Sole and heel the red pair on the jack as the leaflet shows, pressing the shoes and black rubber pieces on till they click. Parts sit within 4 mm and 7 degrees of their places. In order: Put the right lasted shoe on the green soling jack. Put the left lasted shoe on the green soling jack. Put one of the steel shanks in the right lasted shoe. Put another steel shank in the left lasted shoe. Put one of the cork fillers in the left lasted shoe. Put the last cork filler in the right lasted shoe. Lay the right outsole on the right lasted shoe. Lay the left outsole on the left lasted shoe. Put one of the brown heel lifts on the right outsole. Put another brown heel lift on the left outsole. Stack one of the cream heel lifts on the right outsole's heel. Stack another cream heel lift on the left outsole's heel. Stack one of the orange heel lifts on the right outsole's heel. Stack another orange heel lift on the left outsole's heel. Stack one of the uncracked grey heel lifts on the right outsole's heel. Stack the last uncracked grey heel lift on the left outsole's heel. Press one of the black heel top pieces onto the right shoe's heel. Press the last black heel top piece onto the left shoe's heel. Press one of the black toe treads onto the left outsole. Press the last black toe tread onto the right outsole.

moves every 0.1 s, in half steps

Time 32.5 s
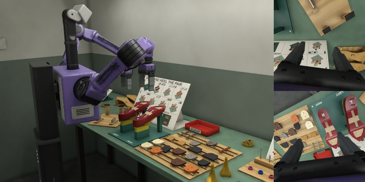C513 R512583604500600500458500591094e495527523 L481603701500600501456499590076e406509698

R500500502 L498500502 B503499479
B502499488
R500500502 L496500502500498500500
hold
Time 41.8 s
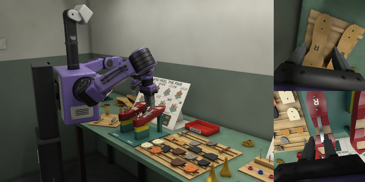C513 R519610618511599508438500578026e506536532 L498636781500600500429500429068e445561720

R624480501484502521500e524518548
R632494501484502521500e529524563
R635500500484502521500e530528575
R635500500484504521500e531532589
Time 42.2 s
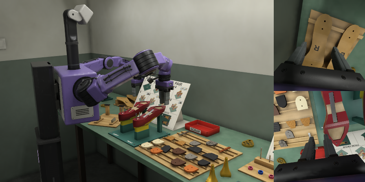C513 R538608618499600500439500579026e510539541 L498637781500600500429499429068e445561720

R627514499484504519500e530542595
R612538500487502517500
R590572500489502513500
R570602500491500509500
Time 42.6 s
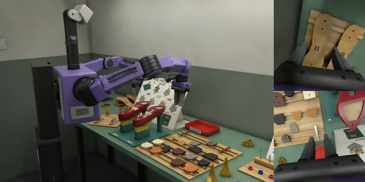C513 R557612619488599492440499580026e514547555 L498637781500600500429499429068e445561720

R550624498494502505500
R536634499496500504500e516582544
R524630500e513578533
R512616499498500500500e510568523
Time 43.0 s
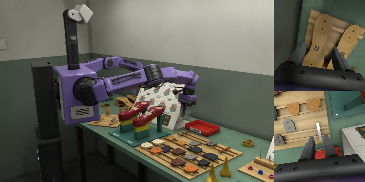C513 R564631618484598489440499580026e517559564 L498637781500600500429499429068e445561720

R506586499
R500552500
hold
hold
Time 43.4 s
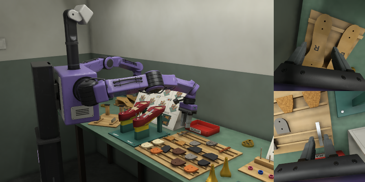C513 R564642618484598489440500580026e518565565 L498637781500600499429499429068e445561720

R500502500
hold
hold
R496518496
R493536493
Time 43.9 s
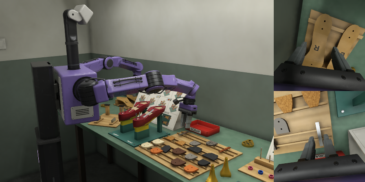C513 R564643618485598489440500580026e518565565 L498637781500600499429499429068e445562720

R491550491
R493550493
R494536496
hold
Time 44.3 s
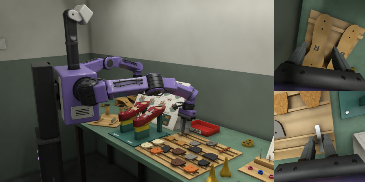C513 R563650617485598489440500580026e518568565 L498637781500600499429499429068e445562720

hold
hold
hold
R500500500500500500483
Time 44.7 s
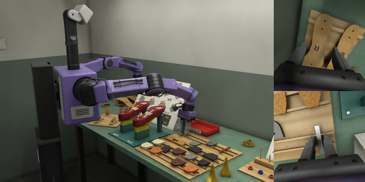C513 R563651617485598489440500580026e518568565 L498637781500600499429499429068e445562720

hold
hold
hold
R500484500
R500456500500500500497
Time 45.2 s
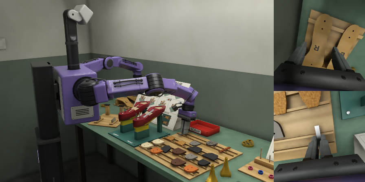C513 R563651617485598489440500580011e518568565 L498637781500600499429499429068e445562720

R500420500e498460482
R498386500e496444480
R492362501e492436475
R486352505502500500500
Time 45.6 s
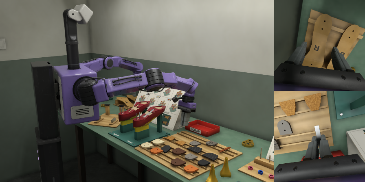C513 R563636617485598489440500580011e518561562 L498637781500600499429499429068e445561720

R471352510502500498500
R454358516
R430380526504498494500
R402412538507498491500e473428460
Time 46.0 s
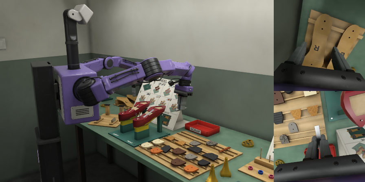C513 R557614620487599490440500580011e515548558 L498637781500600499429499429068e445561720

R380446546511498485500e476440454
R365470553513498485500
R359484554513498485500
R357490556513498485500
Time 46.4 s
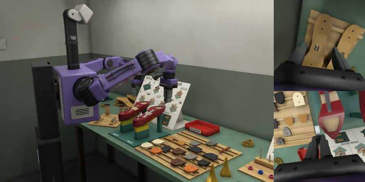C513 R538607627495600496439500579011e511539552 L498637781500600499429499429068e445561720

R355494556513498485500e474458498
R355494556513498485500e473460510
R355494556513498485500e472458522
R357492554513498485500e467454533
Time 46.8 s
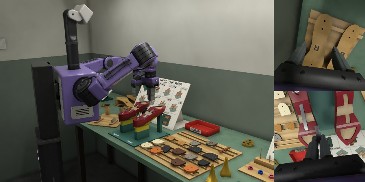C513 R516605636504600503439500579011e506532553 L498637781500600499429499429068e445562720

R365506553513498485500e466458543
R377530548511498487500e469470554
R405558536509498491500e481486557
R442578521e496506550
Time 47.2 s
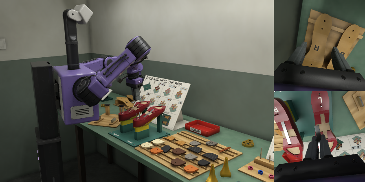C513 R496608644512599509438500578011e501526560 L498637781500600499429499429068e445561720

R473572510e507514535
R492550501
hold
hold
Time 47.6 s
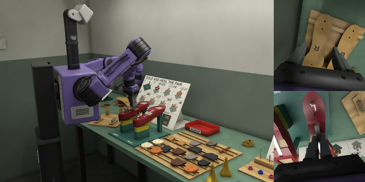C513 R493618645513599510438500578011e502528565 L498637781500600499429499429068e445561720

hold
R500500500
hold
R500504502
R498512504
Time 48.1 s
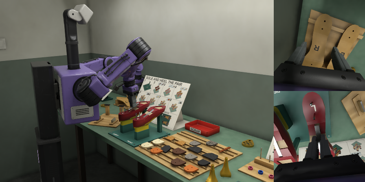C513 R493618645513599510438500578011e502528565 L498637781500600499429499429068e445561720

R498516502
R500514500500502500500
R502508496
R504504494
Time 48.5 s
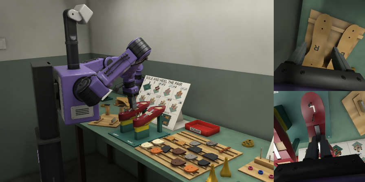C513 R492620645513599510438500579011e502528566 L498637781500600499429499429068e445561720

R504504496
R502504500
R500504500
hold
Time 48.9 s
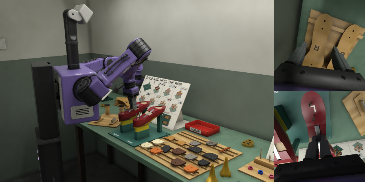C513 R493621645513599510438500579011e503528566 L498637781500600499429499429068e445561720

hold
hold
R500500500500500500511
hold
hold
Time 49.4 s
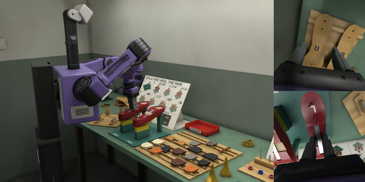C513 R493621645513599510438500579022e502528566 L498637781500600499429499429068e445561720

hold
R500486500
R500458500e496490482
R513434485500500500540
R537424461498500502540
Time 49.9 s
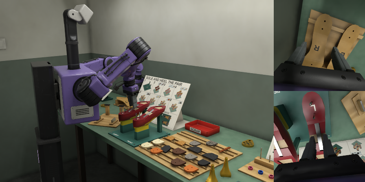C513 R493616645513599510438500579031e502527564 L498637781500600499429499429068e445561720

R564436431498500504532e508498404
R586460409496502506500e516516389
R599482396495502508500e518530385
R606496391493502507500e516538387
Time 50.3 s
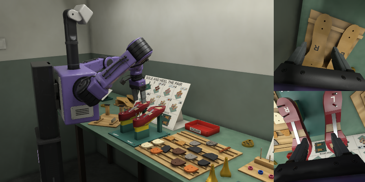C513 R504608633511599509439499579063e504528548 L498637781500600499429499429068e445562720

R606502389493502507500e509542392
R606504387494502505500e505544400
R606508387494502505500e500544408
R606514389493502507500e499546418
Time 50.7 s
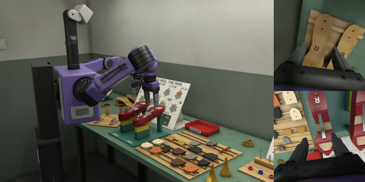C513 R521608616507600507439499580063e505535531 L498637781500600499429499429068e445561720

R602532392493502507500e500550432
R597556398494502505500e503554444
R588582407494502503500e508558457
R579602418494500503500e513560469
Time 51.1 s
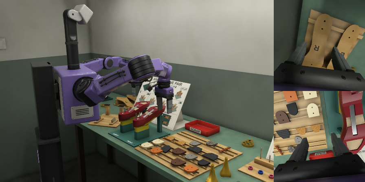C513 R536615600503600504440499580063e505543521 L498637781500600499429499429068e445561720

R571616426496500504500e516560479
R564624431496500504500e517560487
R557618439e515554491
R549606446496502502500e514548497
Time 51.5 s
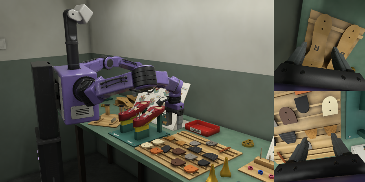C513 R547633589500600502440499580063e508552518 L498637781500600499429499429068e445561720

R538578459
R522548476
hold
hold
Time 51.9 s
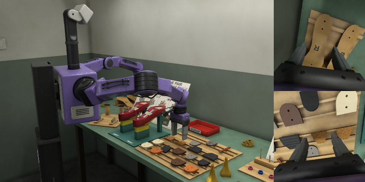C513 R552643584500600500441500580063e509557518 L498637781500600499429499429068e445561720

hold
hold
R500518500
R500536500500498500500
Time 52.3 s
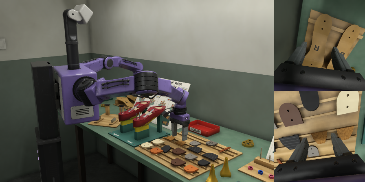C513 R552644584500600500441500581063e509557519 L498637781500600499429499429068e445561720

R498550500
R500548500
R498534500
R500518500
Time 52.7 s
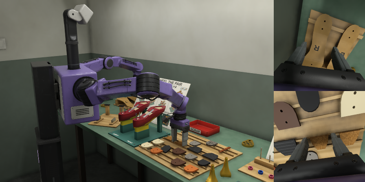C513 R552651584500600500440500580063e511559520 L498637781500600499429499429068e445561720

hold
hold
hold
R500500500500500500485
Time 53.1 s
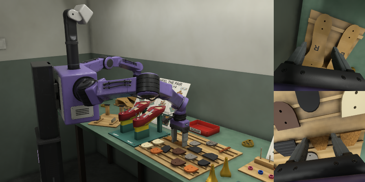C513 R552651584500600500440500580062e511559521 L498637781500600499429499429068e445561720

hold
hold
hold
R500496500500500500497
R500474500
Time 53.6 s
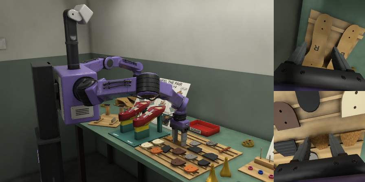C513 R552651584500600500440500580051e511559521 L498637781500600499429499429068e445561720

R498446502
R493412509e485472485
R486390521e483462488
R474380540e488456503
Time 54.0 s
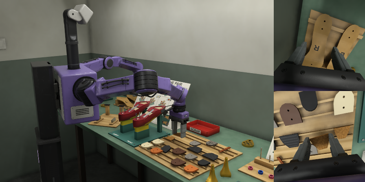C513 R551638586500600500440500580051e509556519 L498637781500600499429499429068e445561720

R463382557
R454384570
R449390576
R445398584500498502500e496442548
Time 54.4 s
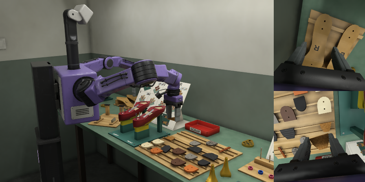C513 R544620596500600500440500580051e507547522 L498637781500600499429499429068e445561720

R440412591e499446556
R435432601e502452568
R430450610e503456581
R426472616e504462591
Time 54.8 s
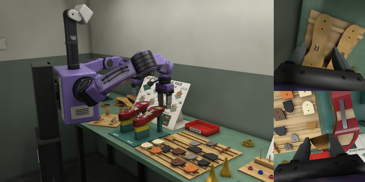C513 R534609612500600500439500580051e507538532 L498637781500600500429499429068e445561720

R422486618500498500500e504468597
R421494620e501474602
R421498620e497480606
R421500620e493486610
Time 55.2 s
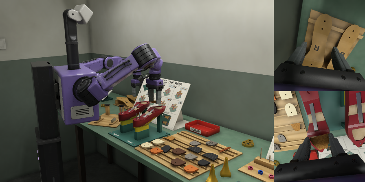C513 R522608631500600499439501579051e508534548 L498637781500600500429499429068e445561720

R421502622502498500500e488490611
R421502620e482494613
R424506616e481500609
R440524593
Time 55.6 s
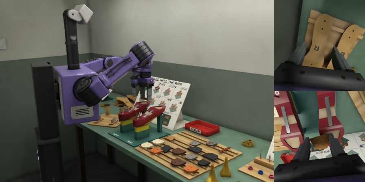C513 R510608649500600499438500579051e505532566 L498637781500600500429499429068e445561720

R458540565
R479540534
hold
hold
